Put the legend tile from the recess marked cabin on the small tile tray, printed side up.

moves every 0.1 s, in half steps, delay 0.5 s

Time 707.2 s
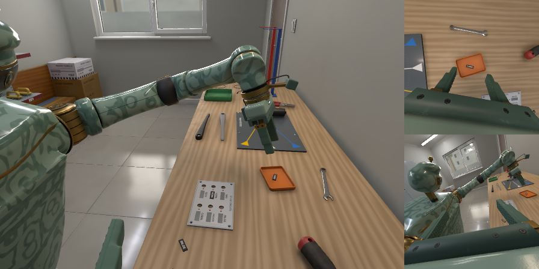C527 R466541286489507599599513510110e433596216 L545578384536592484458500409066e471555436

hold
hold
hold
hold
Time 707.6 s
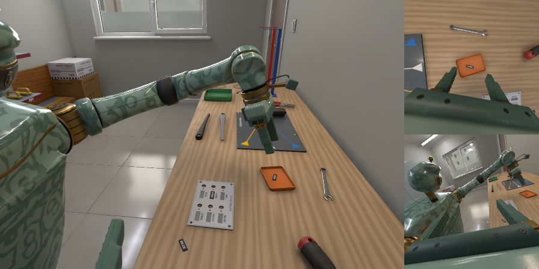C527 R466541286489507599599513510110e433596216 L545578384536592484458500409066e471555436

done
